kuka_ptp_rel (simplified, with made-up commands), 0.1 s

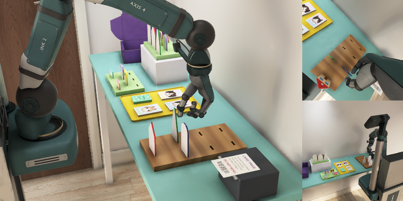R joints 22 15 104 61 -23, 443 -155 146, -60 0 -80, 80 1 -60, 2, tips 18 35 122, 18 59 108, 6 44 74. Torso joints 478. Base. Camera 86 -1108 714, 24 86 -45, 96 -28 -4

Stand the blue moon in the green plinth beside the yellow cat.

PTP_REL {A1 -0.02, A2 0.20, A3 0.39, A4 -0.60, A5 0.02}
GRIP(13.8)
SET_thumb({thumb_x 0.0, thumb_y -4.0, thumb_z -6.0})
